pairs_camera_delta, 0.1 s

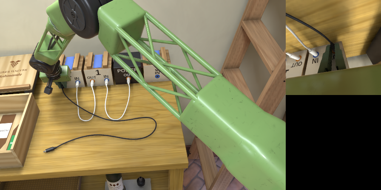R -344 -38 1282, 3 40 92, -100 7 0, 11. Base. Camera 1697, -5 -73 -68

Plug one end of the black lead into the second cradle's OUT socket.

position x=+1 y=+0 z=-1 rotation rx=+0.1 ry=+0.2 rz=+0.1 grip=+14
